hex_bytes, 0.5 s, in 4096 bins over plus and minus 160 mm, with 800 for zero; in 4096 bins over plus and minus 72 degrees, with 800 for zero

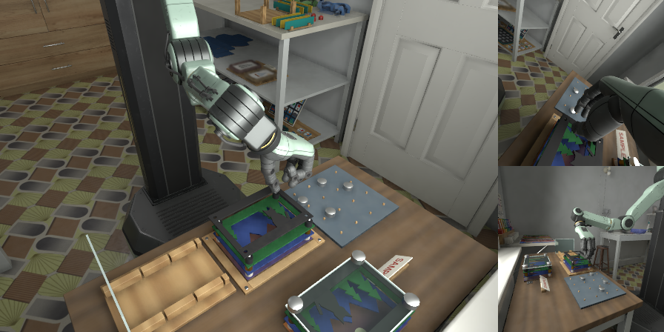R 78 475 558, 3 100 3, 81 -4 59, 20, tips 19 37 149, 30 75 150, 8 75 150, -13 48 80. Base. Camera 1304, 0 61 79, 100 -1 0

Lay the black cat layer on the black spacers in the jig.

7F87EC8788008007F8D4D800800800800800800800800800800800800800800800
